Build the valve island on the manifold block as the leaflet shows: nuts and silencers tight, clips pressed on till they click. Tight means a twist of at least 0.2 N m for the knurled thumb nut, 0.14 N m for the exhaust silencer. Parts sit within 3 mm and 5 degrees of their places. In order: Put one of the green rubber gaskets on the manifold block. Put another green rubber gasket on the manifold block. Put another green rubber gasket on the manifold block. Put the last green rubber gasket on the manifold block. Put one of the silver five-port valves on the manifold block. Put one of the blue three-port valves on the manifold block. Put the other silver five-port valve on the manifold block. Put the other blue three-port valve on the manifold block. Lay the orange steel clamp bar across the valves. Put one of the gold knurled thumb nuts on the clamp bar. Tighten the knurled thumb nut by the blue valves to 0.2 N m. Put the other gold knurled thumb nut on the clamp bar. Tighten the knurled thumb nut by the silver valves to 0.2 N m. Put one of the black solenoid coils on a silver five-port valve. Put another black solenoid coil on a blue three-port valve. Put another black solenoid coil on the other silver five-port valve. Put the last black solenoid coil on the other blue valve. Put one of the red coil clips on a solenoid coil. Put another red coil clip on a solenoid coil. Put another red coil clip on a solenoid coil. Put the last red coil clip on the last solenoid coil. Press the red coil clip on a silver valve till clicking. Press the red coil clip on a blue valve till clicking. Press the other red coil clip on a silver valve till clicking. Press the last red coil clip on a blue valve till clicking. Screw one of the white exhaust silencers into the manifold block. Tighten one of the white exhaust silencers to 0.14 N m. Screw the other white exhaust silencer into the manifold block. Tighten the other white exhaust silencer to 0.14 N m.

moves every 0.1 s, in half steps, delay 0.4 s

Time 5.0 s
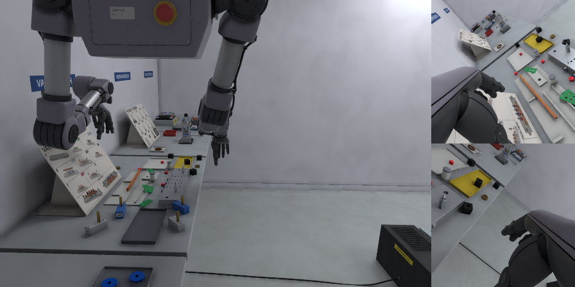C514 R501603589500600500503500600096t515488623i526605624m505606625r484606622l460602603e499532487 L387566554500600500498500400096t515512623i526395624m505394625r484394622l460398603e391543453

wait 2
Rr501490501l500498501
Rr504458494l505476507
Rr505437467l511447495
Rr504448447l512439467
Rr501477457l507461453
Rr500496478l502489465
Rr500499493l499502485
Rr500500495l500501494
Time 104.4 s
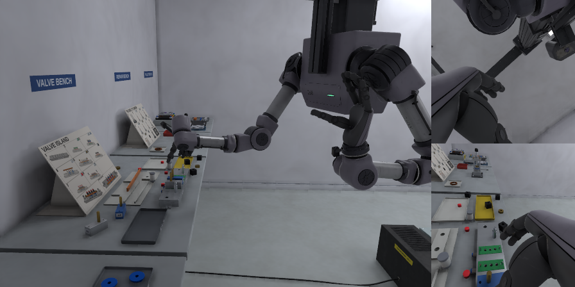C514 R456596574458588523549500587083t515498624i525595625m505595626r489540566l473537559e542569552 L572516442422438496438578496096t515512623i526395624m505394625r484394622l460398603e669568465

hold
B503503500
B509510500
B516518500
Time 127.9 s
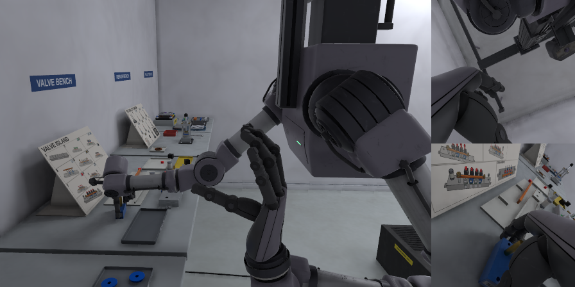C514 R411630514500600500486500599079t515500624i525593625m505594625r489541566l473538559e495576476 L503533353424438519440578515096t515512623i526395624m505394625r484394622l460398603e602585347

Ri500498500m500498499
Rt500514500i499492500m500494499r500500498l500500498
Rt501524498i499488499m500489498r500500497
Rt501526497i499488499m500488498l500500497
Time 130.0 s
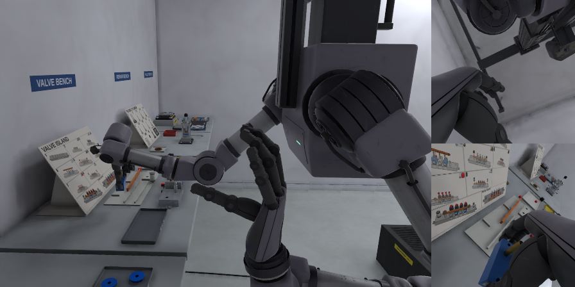C514 R413602518499600500479500598065t514507624i524587626m505587625r488542556l472540551e495576477 L502533353424438520440578515096t515512623i526395624m505394625r484394622l460398603e602585347

R539500575500466500500
R540498576500464500500
R540498576500464500500t504526497r500501500l500501500
R541498578500464500500
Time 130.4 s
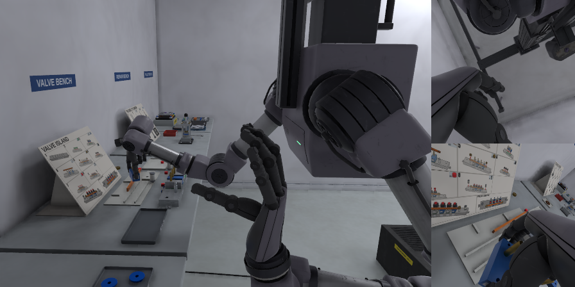C514 R422600534500600500455500589065t514507624i524587626m505587625r488542556l472540551e505583492 L503533353424438520440578515096t515512623i526395624m505394625r484394622l460398603e602585347

R541498578498464501500
R541498574498466501500
R541498574501466502500
R539500575499466503500
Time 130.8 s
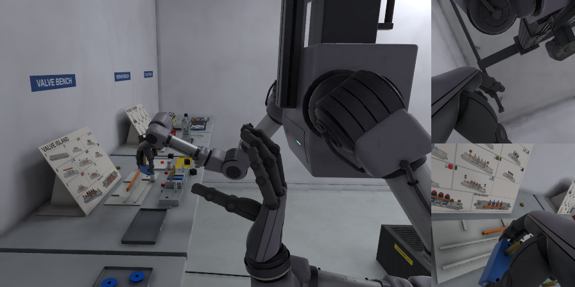C514 R430600551501600500432500573065t515507624i524587626m505587625r488543556l472540551e518584513 L503533353424438520440578515096t515512623i526395624m505394625r484394622l460398603e602585347

R541500578498464501500t501527496
R541498578498464501500
R541498578498466501500
R541500578498466501500
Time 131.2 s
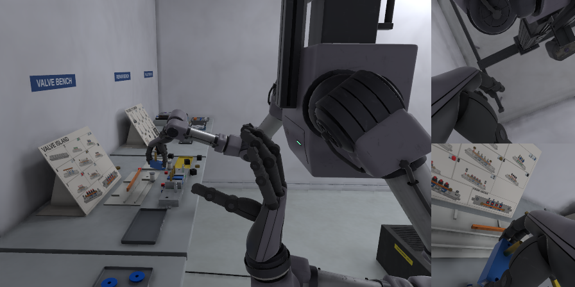C514 R439600567500600501415500552065t516507625i524587626m505587625r488543556l472540551e535575536 L503533353424438520440578515096t515512623i526395624m505394625r484394622l460398603e602585347

R538500577500466500500
R538504577501468502500
R531530561499476503500
R520562541500482500500
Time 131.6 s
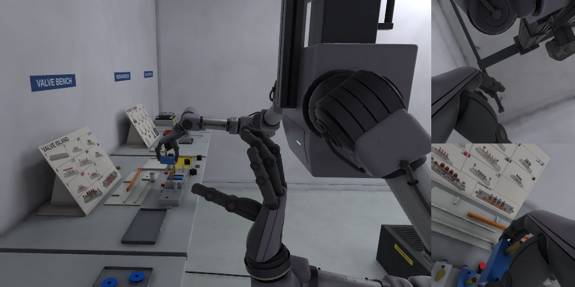C514 R448601584501600500404501527064t516508624i524587626m505587625r488543556l472540551e548556553 L503533353424438520440578515096t515512623i526395624m505394625r484394622l460398603e602585347

R510574518500490500500
R501562502
R500536500502500499500
hold
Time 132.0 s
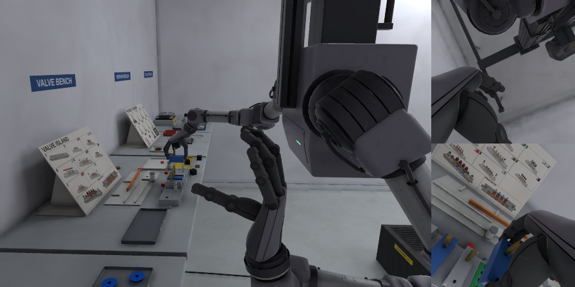C514 R455605599500600500400500505064t516508624i524587626m505587625r488543556l472540551e549548557 L503533353424438519440578515096t515512623i526395624m505394625r484394622l460398603e602585347

hold
hold
hold
Rt501526497
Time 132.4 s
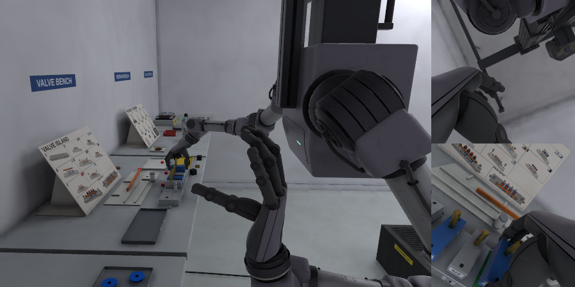C514 R456616600500600500400500502064t516508624i524587626m505587625r488543556l472540551e543556552 L503533353424438519440578515096t515512623i526395624m505394625r484394622l460398603e602585347

R501504502
R500510504498498501500
R499514503496498502500
R498514501
R500512500
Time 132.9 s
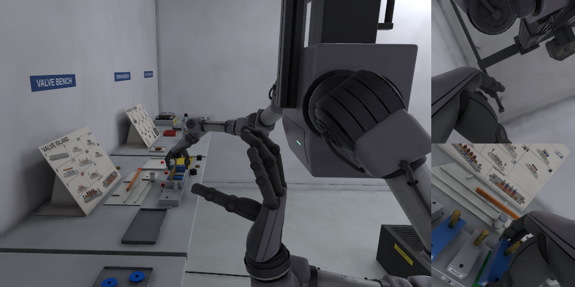C514 R456616600500600500400500502064t515508624i524587626m505587625r488543556l472540551e543556552 L503533353424438519440578515096t515512623i526395624m505394625r484394622l460398603e602585347

R500508500
R501506502
hold
hold
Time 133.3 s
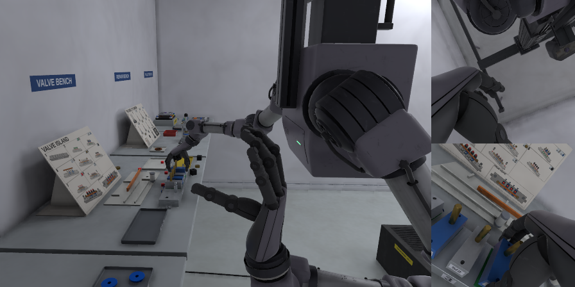C514 R455619600499600498400499501064t515507624i524587626m505587625r488543556l472540551e541558551 L503533353424438519440578515096t515512623i526395624m505394625r484394622l460398603e602585347

hold
hold
hold
hold
hold
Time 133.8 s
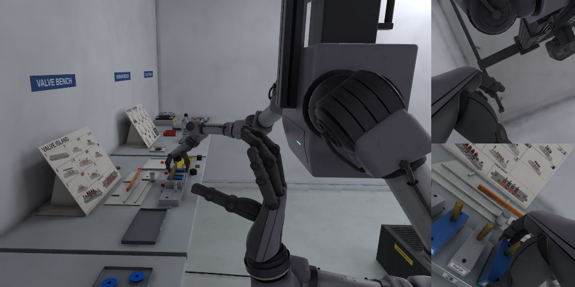C514 R456621600499600498400499501064t515507624i524587626m505587625r488543556l472540551e540558550 L503533353424438519440578515096t515512623i526395624m505394625r484394622l460398603e602585347

R501506502
R501512502
hold
hold
R499500503
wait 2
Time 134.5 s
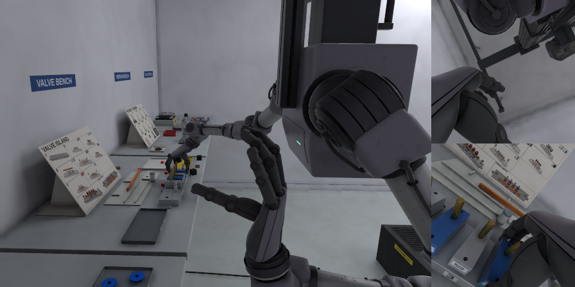C514 R456622600499600498400499501064t515507624i524587626m505587625r488543556l472540551e539559550 L503533353424438519440578515096t515512623i526395624m505394625r484394622l460398603e602585347

R501500502t501520498i499490499m500491499
Rt500507500i500497500m500497500
Rt500499500i500501500m500501500
hold
Rt500499500
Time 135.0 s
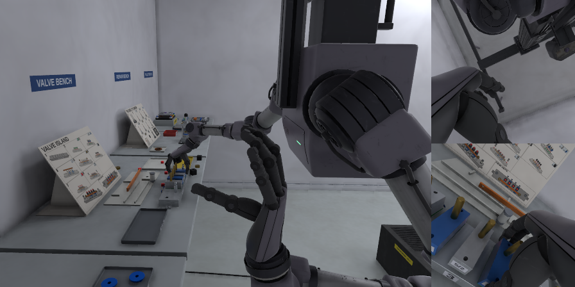C514 R456622600499600498400499501064t515507624i524587626m505587625r488543556l472540551e539559549 L503533353424438519440578515096t515512623i526395624m505394625r484394622l460398603e602585347

Ri500501500m500501500
Rt500497500i500503500m500503500
Rt500492500i501507500m500507500r500499503l500499502
Rt500494500m500505500r500497506l501498505
Rt500497500i500502500m500502500r500497506l501497506
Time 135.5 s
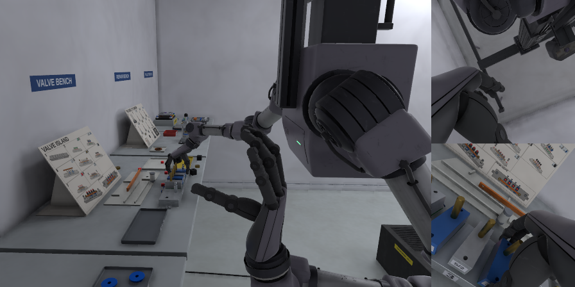C514 R456622601499600499400499501069t516505624i524589626m505589625r488543556l472540551e539559549 L503533353424438519440578515096t515512623i526395624m505394625r484394622l460398603e602585347

R499496498t500501500i500499500m500499500r500498506l500498505
R500476500i500498500r500500505l500499504
R500454500
R501444502r500500502
R500448500
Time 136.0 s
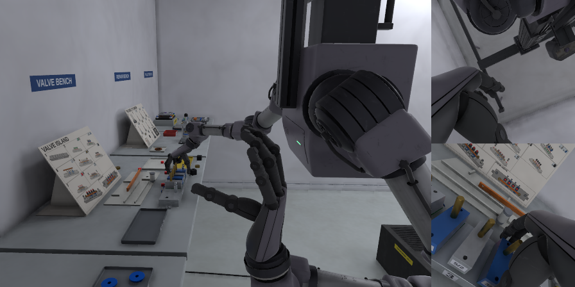C514 R456622601499600499400499501081t515499624i525595626m505594625r489541561l473538555e539559549 L503533353424438519440578515096t515512623i526395624m505394625r484394622l460398603e602585347

R499470498
R500490500
hold
hold
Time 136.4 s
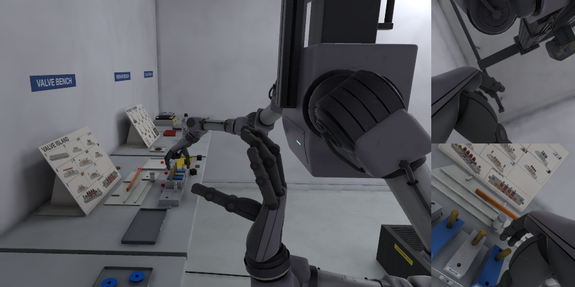C514 R456614601499600499400499501079t515500624i525593626m505593625r489540566l473537559e543555553 L503533353424438519440578515096t515512623i526395624m505394625r484394622l460398603e602585347

R494472494t500502500i500499500m500498500
R489448483t500506500i500496500m500495500
R471460459t499509500i499492500m500492500
R452486430500498500500t499511500i499490500m500490500
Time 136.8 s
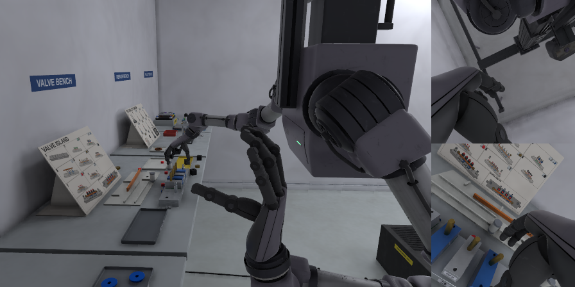C514 R456610600499600499400499501079t515500624i525593626m505593625r489540566l473537559e544552554 L503533353424438519440578515096t515512623i526395624m505394625r484394622l460398603e602585347

R445500416t500511500i499489500m500489500
R444500415t500511500i499489500m500489500
R444500419500498500500t500510500i499489500m500489500
R444500419t500509500i499489500m500489500
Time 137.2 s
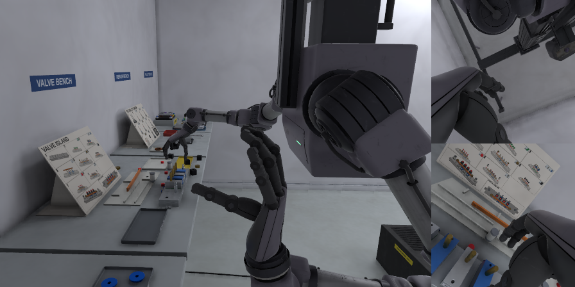C514 R452602596499600499400499501069t515505624i524589626m505589625r489540566l473537559e546550556 L503533353424438519440578515096t515512623i526395624m505394625r484394622l460398603e602585347

R445500416t500509500i499489500m500489500
R446500418500498500500t500509500i499494500m500495500
R443500417t500503500i500496500m500496500
R443500417502498499500t500503500
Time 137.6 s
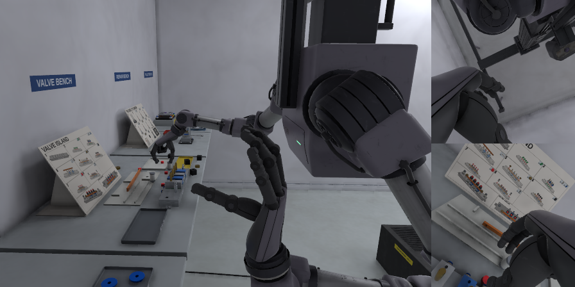C514 R440602578499600499400499500042t515518624i523576626m505575625r489540566l473537559e540561549 L503533353424438519440578515096t515512623i526395624m505394625r484394622l460398603e602585347

R443500417t500504499i500496499m500496499
R444500419t500501500i500499500m500499500
R445500416500498500500t500501500
R446502418
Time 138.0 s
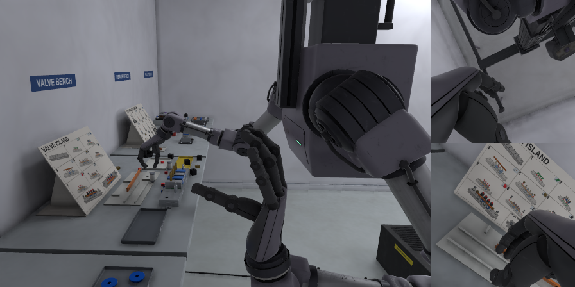C514 R428602559499600499400499499023t515528624i522566626m505566625r489540566l473537559e528571536 L503533353424438519440578515096t515512623i526395624m505394625r484394622l460398603e602586347

R446502418m500501500
R444500419502498499500
R443504417
R449512423
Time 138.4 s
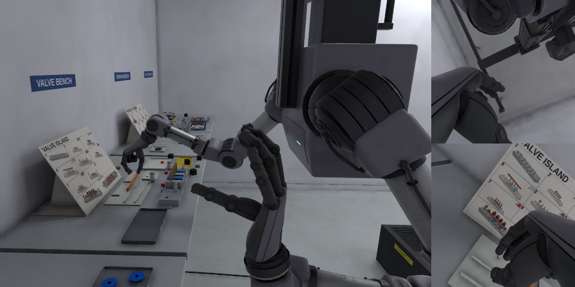C514 R416602541500600499400500498020t515529624i522564626m505563625r489540566l473537559e514577520 L503533353424438519440578515096t515512623i526395624m505394625r484394622l460398603e602586347

R469532451
R488544482
R499532498
hold
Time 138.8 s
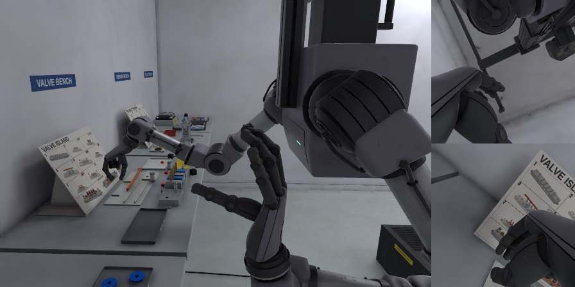C514 R404603523500600500400500497020t515529624i522564626m505564625r489540566l473537559e502577503 L503533353424438519440578515096t515512623i526395624m505394625r484394622l460398603e602586347

R500502500
hold
hold
hold
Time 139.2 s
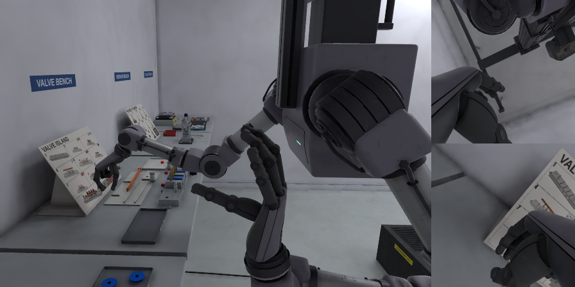C514 R400610516500600500400500497020t515529624i522564626m505564625r489540566l473537559e499577496 L503533353424438519440578515096t515512623i526395624m505394625r484394622l460398603e602585347

B500497500
B500490500
B500479500
B500468500
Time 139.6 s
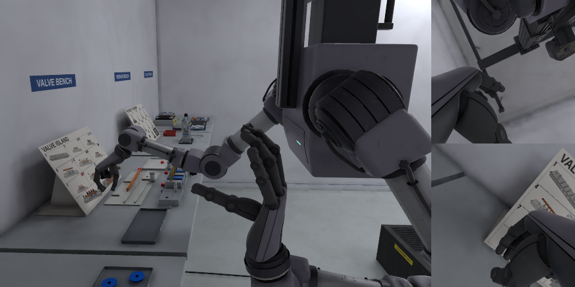C514 R400610516500600500400500497020t515529624i522564626m505564625r489540566l473537559e500578496 L503533353424438519440578515096t515512623i526395624m505394625r484394622l460398603e602585347

B500458500
R500498504 B500451500
B500443500
B500439499
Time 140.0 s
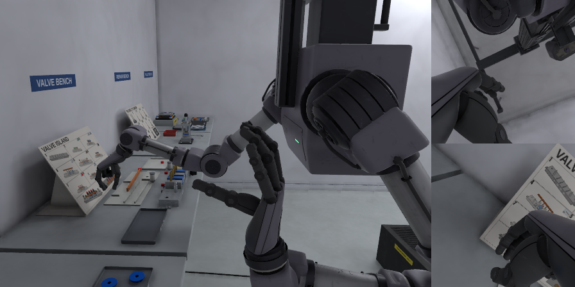C514 R400610522500600500400500497020t515529624i522564626m505564625r489540566l473537559e500578501 L503533359424438520440578515096t515512623i526395624m505394625r484394622l460398603e602585351

B500436499
B500434500
B500436500
B500439500
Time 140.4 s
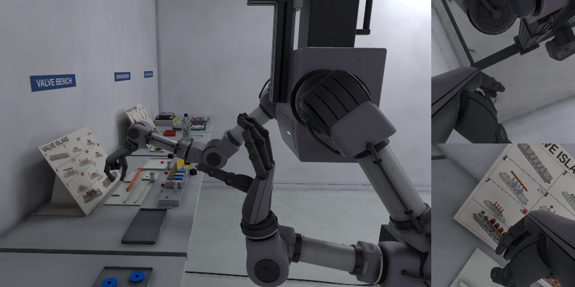C514 R401610545500600500400500497020t515529624i522564626m505564625r489540566l473537559e500578522 L503533382424438520440578515096t515512623i526395624m505394625r484394622l460398603e603585373

B500444500
B500450500
B500458500
B500466500
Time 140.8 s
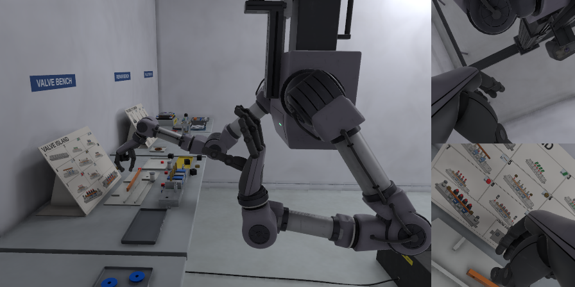C514 R402610575500600500400500497020t515529624i522564626m505564625r489540566l473537559e501578551 L504533411424438520440578515096t515512623i526395624m505394625r484394622l460398603e603585402

B500477500
B500488500
hold
hold
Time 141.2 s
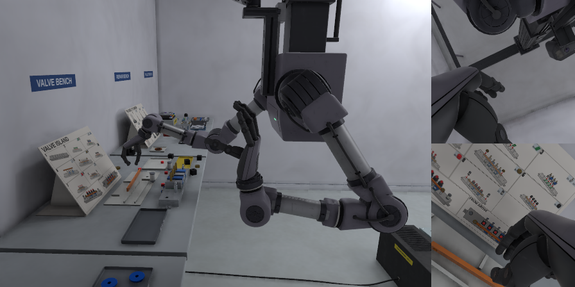C514 R402610596500600500400500497020t515529624i522564626m505564625r489540566l473537559e502578574 L505533432424438519440578515096t515512623i526395624m505394625r484394622l460398603e604585424

hold
hold
hold
R500524500
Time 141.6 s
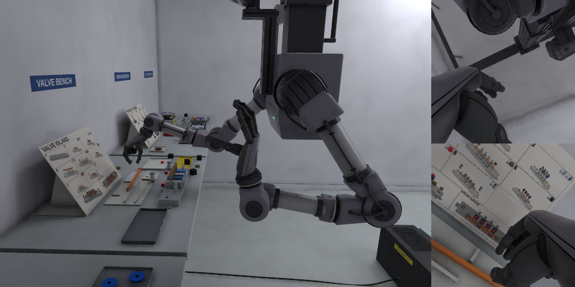C514 R402610600500600500400500497020t515529624i522564626m505564625r489540566l473537559e502578580 L505533437424438519440578515096t515512623i526395624m505394625r484394622l460398603e604585431

R499548498
R498562496
R497564499
R497556499
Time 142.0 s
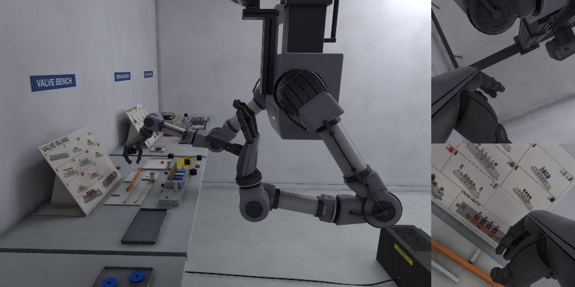C514 R402610600500600500400500497020t515529624i522564626m505564625r489540566l473537559e502578580 L505533437424438520440578515096t515512623i526395624m505394625r484394622l460398603e604585430

R500548500
R500534500
R500524500
R499512498
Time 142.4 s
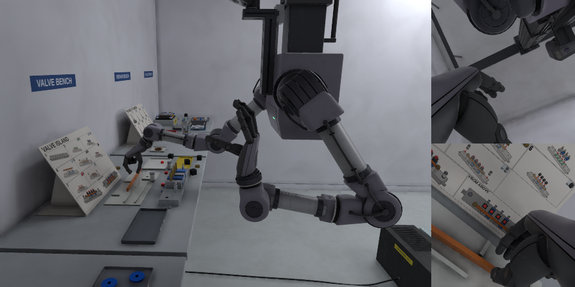C514 R402624600500600500400500497020t515529624i522564626m505564625r489540566l473537559e503579579 L505533437424438520440578515096t515512623i526395624m505394625r484394622l460398603e604585431

hold
hold
hold
hold
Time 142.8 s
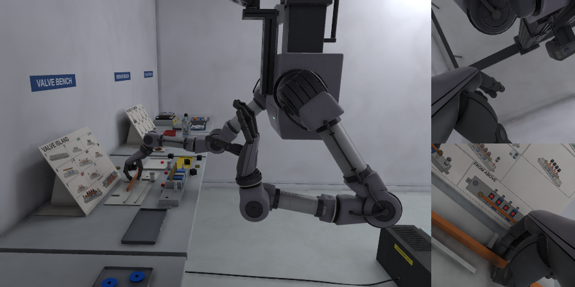C514 R402631600500600500400500497020t515529624i522564626m505564625r489540566l473537559e503579578 L505533437424438520440578515096t515512623i526395624m505394625r484394622l460398603e604585431

hold
R499500498
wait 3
Rt500503500i500495500m500497500
Rt500505500i499494500m500495500
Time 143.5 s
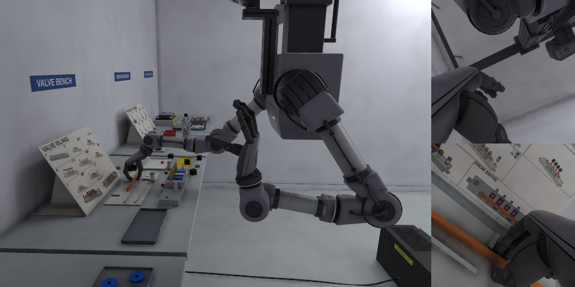C514 R402631599500600500400500497020t515529624i522564626m505564625r489540566l473537559e503579578 L505533437424438520440578515096t515512623i526395624m505394625r484394622l460398603e604585431

Rt500505500i499493500m500495500
Rt500505500i499493499m500495500
Rt500504500i499493499m500495500
Rt500504500i500498500m500495500
Rt500499500m500495500
Rt500504499i500496499m500498499
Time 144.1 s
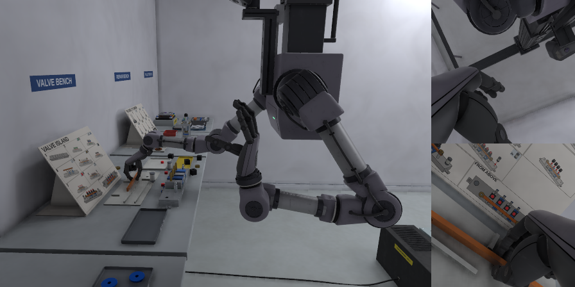C514 R402631599500600500400500497011t515533624i521559626m505560625r489540566l473537559e502579577 L505533437424438520440578515096t515512623i526395624m505394625r484394622l460398603e604585431

Rt501512496i499492497m500495497r500500498l500501499
Rt502520493i499489496m500493496r500500497l500500497
Rt503522491i499489495m500491495
Rt503521492i499489495r500500497l500500498
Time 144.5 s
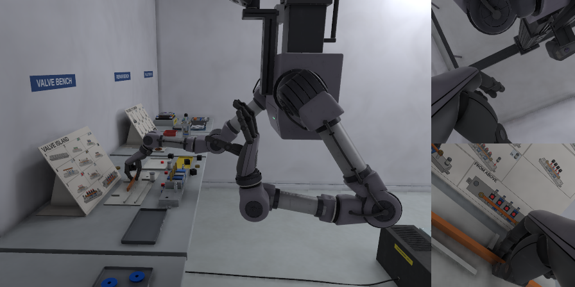C514 R401631599500600500400500497006t515535625i521556626m505555626r489540566l473537559e502579577 L505533437424438520440578515096t515512623i526395624m505394625r484394622l460398603e604585431

Ri499488495r500500497l500500498
Rl500500498
Rr500500497l500500498
R500490500
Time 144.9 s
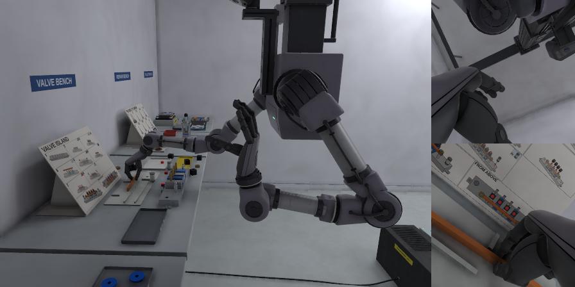C514 R402631599500600500400500497003t515537624i521555626m505555625r489540563l473537557e502579578 L505533437424438520440578515096t515512623i526395624m505394625r484394622l460398603e604585431

R500474500r500501497l500501498
R494462489
R485460469500502500500
R477470446500504500500r500501499l500501498
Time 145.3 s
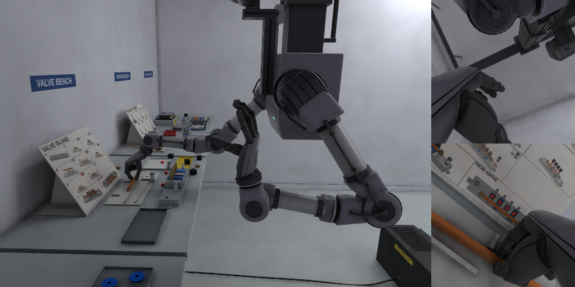C514 R402631599500600500400500497003t515537624i521555625m505555625r489540560l473537554e503579578 L505533437424438520440578515096t515512623i526395624m505394625r484394622l460398603e604585431

R472486429500504500500
R469496419500506500500
R467498420500506500500r500501499l500501499
R471504431500504500500
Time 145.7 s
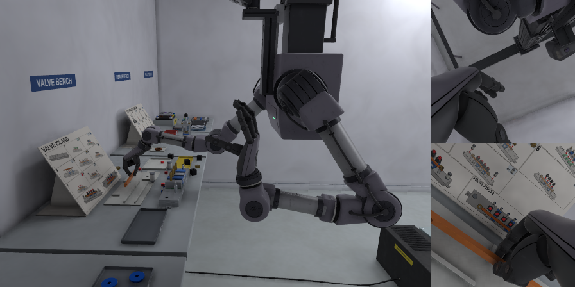C514 R400624595500600500400500498003t515537624i521555625m505555625r488541557l473538553e502579576 L505533437424438520440578515096t515512623i526395624m505394625r484394622l460398603e604585431

R482516455500504500500
R492518477
hold
hold
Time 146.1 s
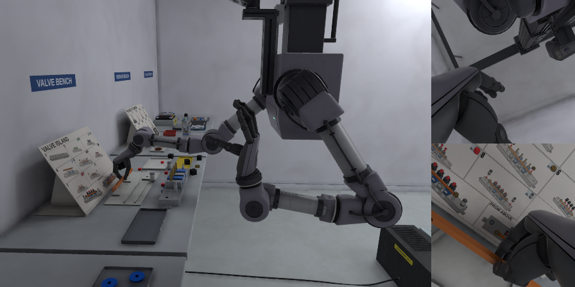C514 R393623578500600500400500502003t515537624i521555625m505555625r488542556l472540551e497576564 L505533437424438519440578515096t515512623i526395624m505394625r484394622l460398603e604585431

R500498500
hold
R500502500
R498506501
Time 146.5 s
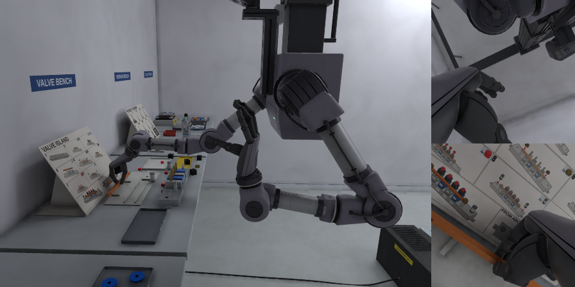C514 R392626573500600500400500503003t515537624i521555626m505555625r488543556l472540550e495574560 L505533437424438520440578515096t515512623i526395624m505394625r484394622l460398603e604585431

R499508503
R501510502
R500508500
hold
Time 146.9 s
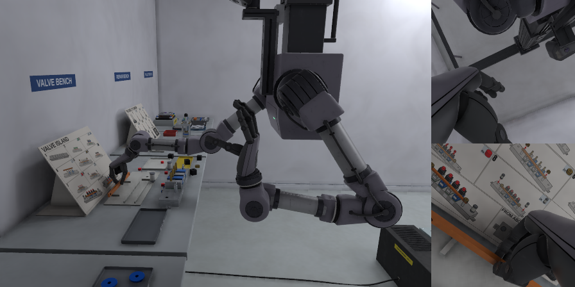C514 R392626573500600500400500503003t515537624i521555625m505555625r488543556l472540550e495574560 L505533437424438520440578515096t515512623i526395624m505394625r484394622l460398603e604585431

hold
hold
hold
R500500500t502510497i499494498m500496498
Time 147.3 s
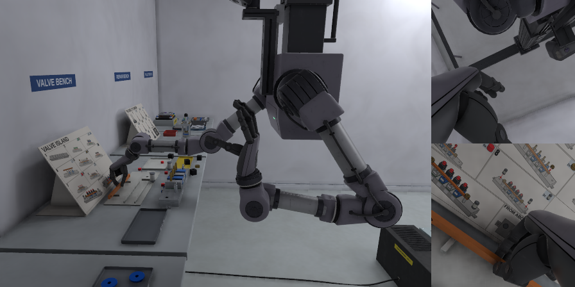C514 R392629573500600500400500503003t515537624i521555625m505555625r488543556l472540550e495574560 L505533437424438520440578515096t515512623i526395624m505394625r484394622l460398603e604585431

Rt500501500i500499500m500499500
Rt500499500i500501500m500501500
hold
Rt500500499i500501499m500501499
Rt500500499i500501500m500501500
Rt500496500i500505500m500505500
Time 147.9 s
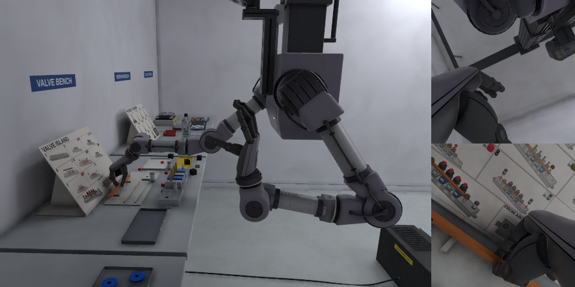C514 R392629573500600500400500503005t515536625i521556626m505556625r488543556l472540550e495574560 L505533437424438520440578515096t515512623i526395624m505394625r484394622l460398603e604585431

Rt500491500i501509500m500508500r500498505l500499504
Rt500489500i501511500m500510500r500499505l501497505
Rt500494500m500508500r500500506l501498506
Rr500499505l500499505
Rr500499505l500500504
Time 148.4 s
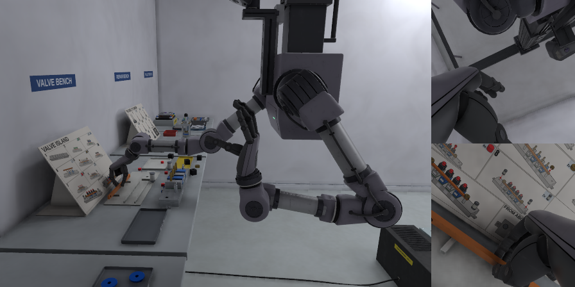C514 R392628573500600500400500503009t515534624i521558626m505558625r488543556l472540550e495574560 L505533437424438520440578515096t515512623i526395624m505394625r484394622l460398603e604585431

hold
hold
hold
hold
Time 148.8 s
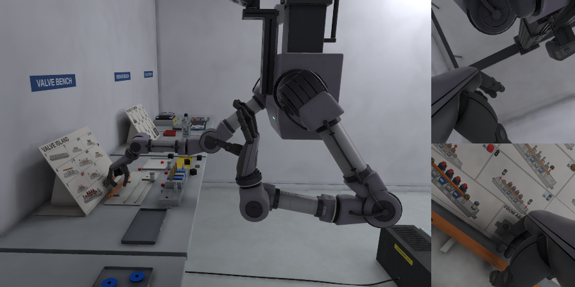C514 R392628573500600500400500503029t515525624i522568626m505568625r488541563l473537557e495574560 L505533437424438520440578515096t515512623i526395624m505394625r484394622l460398603e604585431

R504500500
R512498500
R515496499
R515496499
R513494499
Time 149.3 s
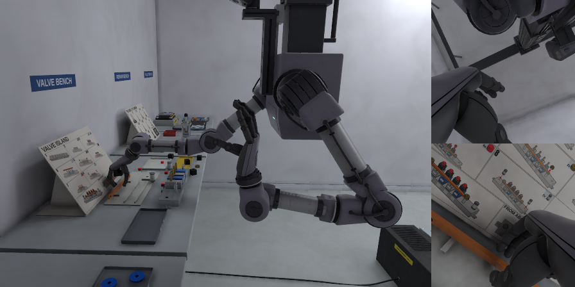C514 R392628573500600500400500503029t515525624i522569626m505569625r489541566l473537559e495574560 L505533437424438520440578515096t515512623i526395624m505394625r484394622l460398603e604585431

R512494500
R512494500
R511494499
R509496500
